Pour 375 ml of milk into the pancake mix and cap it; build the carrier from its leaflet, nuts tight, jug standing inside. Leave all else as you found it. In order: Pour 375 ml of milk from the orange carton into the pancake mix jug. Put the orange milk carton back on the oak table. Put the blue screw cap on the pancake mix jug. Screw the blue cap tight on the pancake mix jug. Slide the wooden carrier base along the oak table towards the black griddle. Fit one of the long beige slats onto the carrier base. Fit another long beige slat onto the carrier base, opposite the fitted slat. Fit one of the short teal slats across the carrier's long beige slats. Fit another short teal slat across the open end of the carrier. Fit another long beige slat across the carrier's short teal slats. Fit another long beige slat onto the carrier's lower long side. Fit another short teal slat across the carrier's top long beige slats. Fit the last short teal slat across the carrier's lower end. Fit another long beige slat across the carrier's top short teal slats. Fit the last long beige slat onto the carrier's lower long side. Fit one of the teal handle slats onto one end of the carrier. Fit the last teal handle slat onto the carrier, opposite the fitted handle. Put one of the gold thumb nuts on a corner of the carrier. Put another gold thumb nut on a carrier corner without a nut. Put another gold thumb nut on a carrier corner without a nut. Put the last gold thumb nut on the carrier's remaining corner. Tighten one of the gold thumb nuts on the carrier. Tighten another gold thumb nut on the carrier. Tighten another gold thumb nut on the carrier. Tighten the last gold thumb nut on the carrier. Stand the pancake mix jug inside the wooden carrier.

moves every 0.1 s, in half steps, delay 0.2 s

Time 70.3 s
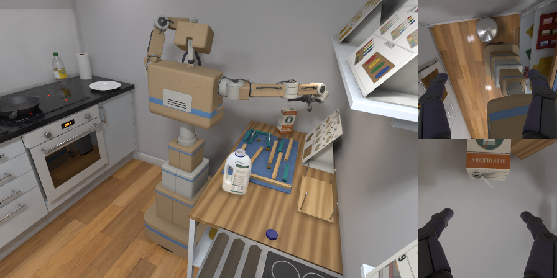C530 R661639644479545587403500476111t500436646i500563647e615598567 L472603696500600500590500456126t500575646i500426647e425538661

B497499494
B489497481
B479495464
B470493449
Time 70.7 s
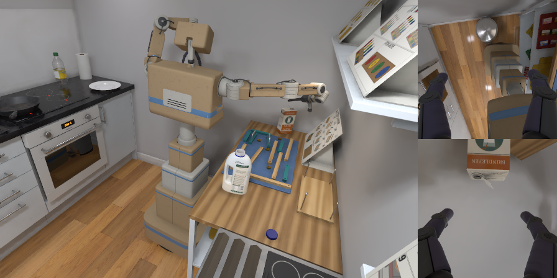C530 R661639641480545587403500477111t500436646i500563647e615598566 L473603696500600500589500455126t500575646i500426647e425538661

B464492438
B460492432
B459491430
B459491432
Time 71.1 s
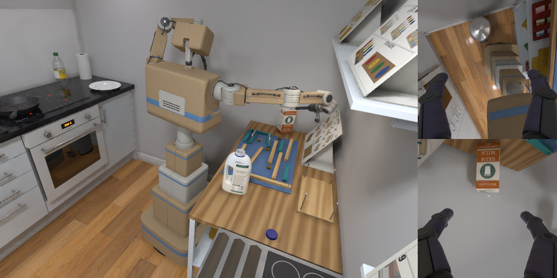C530 R663638599493545589400500492111t500436646i500563647e607598536 L485603681500600500581500442126t500575646i500426647e431537655

B465492441
B473494454
B483496470
B492498486
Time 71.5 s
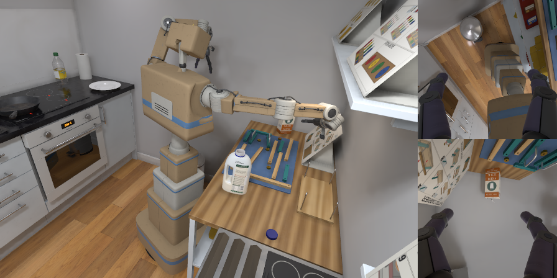C530 R657638551509545589401500510111t500436646i500563647e589598498 L496603663500600500569500428126t500575646i500426647e439538648

B493496487
B487491473
B479486456
B473481442
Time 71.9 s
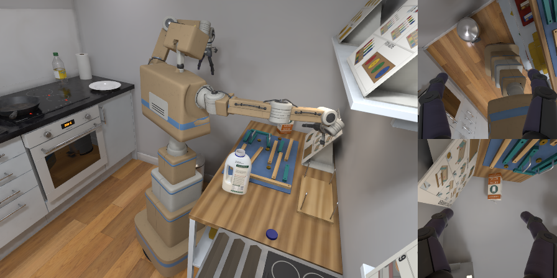C530 R654639538514546588401500516111t500436646i500563647e582598486 L500604659500600499565500424126t500575646i500426647e442538645

R492494491 B468479434
B466478431
B467479432
B471481439
